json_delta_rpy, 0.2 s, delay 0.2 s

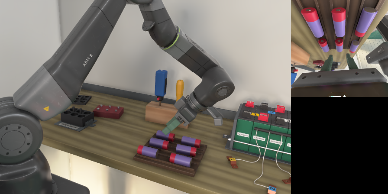R 469 -224 96, -4 64 -77, -99 -10 -3, 43. Base. Camera -277 -483 477, 85 40 -33, 43 -90 4

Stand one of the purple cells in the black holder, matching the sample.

{"arm": {"position": {"x": -0.4, "y": 0.7, "z": -1.2}}}
